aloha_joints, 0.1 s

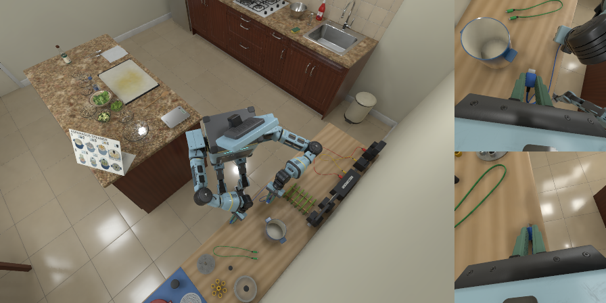R joints 101 10 -114 90 -118 99 148, 484 -129 37, 28 -57 -77, -88 -48 4, 10. L joints 93 56 -79 126 -108 59 17, 453 138 185, 35 -47 -81, -81 -58 -1, 20. Torso joints 469. Base. Camera 872 -238 1643, -51 12 -85, 26 97 -2
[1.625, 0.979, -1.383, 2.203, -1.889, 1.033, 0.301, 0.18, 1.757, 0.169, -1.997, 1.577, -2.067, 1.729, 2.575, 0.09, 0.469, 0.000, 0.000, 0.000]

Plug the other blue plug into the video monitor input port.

[1.626, 0.979, -1.382, 2.203, -1.888, 1.033, 0.300, 0.00, 1.749, 0.164, -2.000, 1.565, -2.096, 1.707, 2.594, 0.09, 0.469, 0.000, 0.000, 0.000]
